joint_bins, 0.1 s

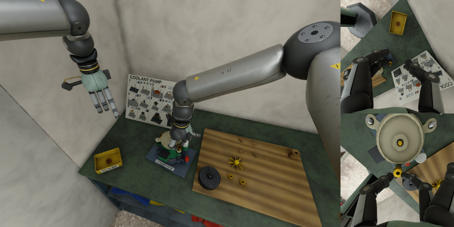R joints 109 10 -128 98 -53 14 -131, 513 -47 1037, 0 1 -100, 61 -79 -1, 15, tips 0 -17 145, 23 102 129, 0 16 146, -23 103 129. L joints 126 32 -126 88 -76 30 -10, 588 250 1224, 0 0 -100, 87 49 0, 35, tips 0 27 145, 23 -26 146, 0 -26 146, -23 -103 129. Torso joints 891. Base. Head -1 45. Camera 138 0 1620, 70 -1 -71, -2 -100 0

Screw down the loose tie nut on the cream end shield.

129 126 124 127 132 130 105 32 128 128 128 128 128 128 128 128 128 128 128 128 128 128 128 128 128 128 128 71 128 128 128 128 128 128 128 128 128 128 128 128 128 128 128 128 128 128
